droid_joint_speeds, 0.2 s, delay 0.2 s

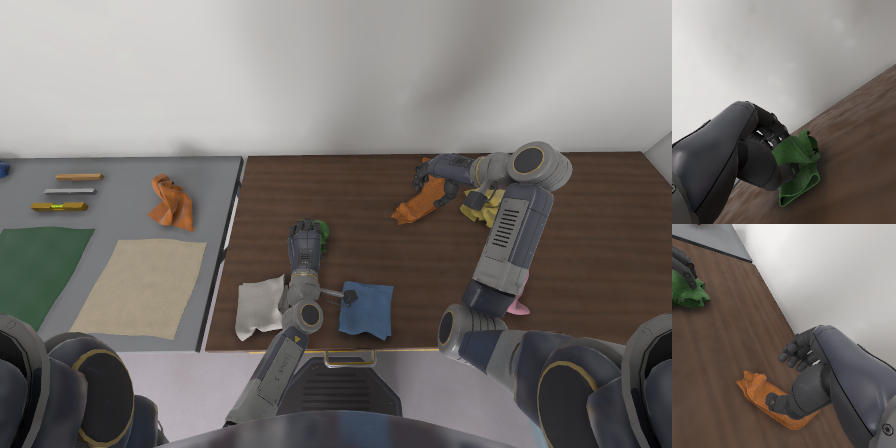R joints 13 26 7 99 36 -97 -47, 511 -219 963, 12 10 -99, 75 64 15, 45, tips 15 17 125, 21 77 125, 4 77 125, -12 77 122, -28 79 110. L joints 26 -21 -44 86 -135 -26 124, 470 57 840, 75 1 -66, -66 -1 -75, 25, tips 15 -27 124, 21 -67 125, 4 -66 125, -13 -67 122, -28 -69 109. Torso joints 623. Base. Head 0 57. Camera 102 -1 1470, 54 0 -84, 0 -100 0

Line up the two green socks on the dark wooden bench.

[0.00, -0.01, 0.00, 0.00, 0.00, 0.01, -0.01, 0.53, 0.000, 0.000, 0.000, 0.000, 0.000, 0.000, 0.000, 0.000, 0.000, 0.000, 0.000, 0.000, 0.000, 0.000, 0.000, -0.54, 0.14, 0.28, -0.02, 0.45, -0.19, -0.24, 0.74, 0.000, 0.000, 0.000, 0.000, 0.000, 0.000, 0.000, 0.000, 0.000, 0.000, 0.000, 0.000, 0.000, 0.000, 0.000, 0.005, 0.000, 0.000, 0.00, 0.00, 0.00]
